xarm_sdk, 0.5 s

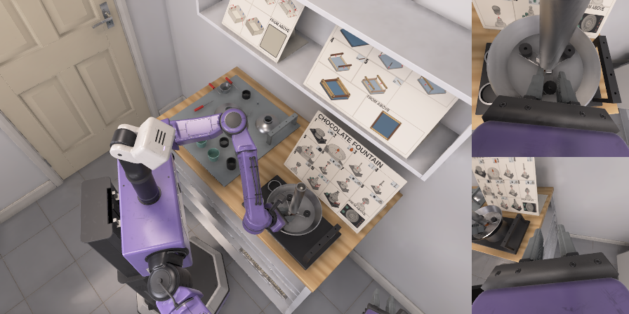R 661 -405 255, 55 65 -53, 76 -65 0, 31. L 500 -43 114, 68 23 -69, 32 -95 1, 28. Base. Camera 200 -489 1325, 12 52 -85, 98 -22 0
right.set_servo_cartesian([660.6, -404.7, 254.7, 179.7, -58.1, 49.8])
right.set_gripper_position(282)
left.set_servo_cartesian([499.9, -42.5, 114.3, 179.6, -46.1, 18.9])
left.set_gripper_position(256)
base.move(0.0, 0.0, 0.0)

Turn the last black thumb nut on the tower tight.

right.set_servo_cartesian([660.0, -404.0, 255.3, 179.6, -58.1, 49.8])
left.set_servo_cartesian([493.1, -51.0, 115.0, 179.7, -46.1, 18.8])
left.set_gripper_position(250)
base.move(-0.2, 0.0, 0.1)
